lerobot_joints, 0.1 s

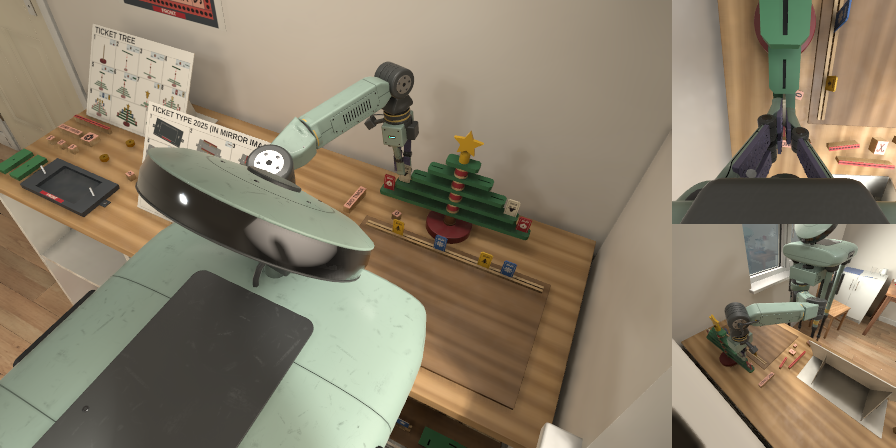R joints -50 107 84 73 66 96 -119, 810 81 155, 1 -18 -98, -100 -5 0, 2. Torso joints 576. Base. Camera -133 -242 986, 60 33 -73, 48 -88 0
{"j1.pos": -50.1, "j2.pos": 107.0, "j3.pos": 84.1, "j4.pos": 72.6, "j5.pos": 66.3, "j6.pos": 95.5, "j7.pos": -118.8, "grip.pos": 2, "t1.pos": 575.7, "forward.pos": 0.0, "left.pos": 0.0, "turn_left.pos": 0.0}

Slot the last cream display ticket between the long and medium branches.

{"j1.pos": -50.2, "j2.pos": 106.7, "j3.pos": 84.3, "j4.pos": 73.1, "j5.pos": 66.5, "j6.pos": 95.0, "j7.pos": -119.0, "grip.pos": 0, "t1.pos": 575.7, "forward.pos": -0.1, "left.pos": 0.1, "turn_left.pos": 0.0}
